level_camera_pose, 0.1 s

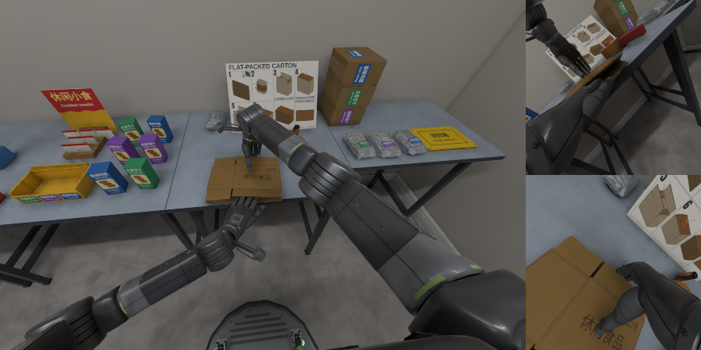R -50 538 536, 3 94 -34, -10 34 94, 96, tips 15 -13 123, 21 109 123, 4 105 125, -12 107 122, -28 104 102. L -44 614 319, 12 94 31, -26 33 -91, 31, tips 55 -104 74, 27 -143 97, 5 -155 100, -18 -145 95, -40 -123 85. Base. Head -6 46. Camera 1373, 0 75 66, 100 -1 0
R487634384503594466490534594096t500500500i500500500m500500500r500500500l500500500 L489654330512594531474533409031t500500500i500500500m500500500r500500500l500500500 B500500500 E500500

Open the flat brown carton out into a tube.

R487634384504592462490538592096i500491503m499499500 L488653329508597521471522407029t501500500i500500501m500503502r499500501
